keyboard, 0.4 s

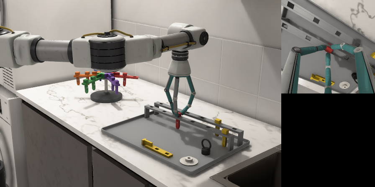R 140 515 1354, 0 100 0, 68 0 -74, 19, tips 0 -15 199, 15 8 199, -13 8 199. Base. Camera 588, 0 31 95, 100 0 0

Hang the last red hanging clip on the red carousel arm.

> a1 x19 thumb 0 7 -3 index -8 -4 -4 middle 10 -5 -5
